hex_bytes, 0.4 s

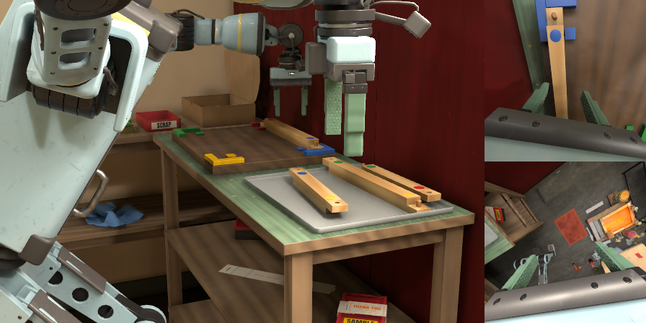R 121 170 776, 0 100 0, 6 0 -100, 110. L 130 316 1765, 0 100 -3, -100 0 -6, 62. Base. Camera 428, 0 25 97, 100 2 0

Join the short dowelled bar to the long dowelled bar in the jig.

800800800800800800000B8080783C7D77F0D9F6EF800800800
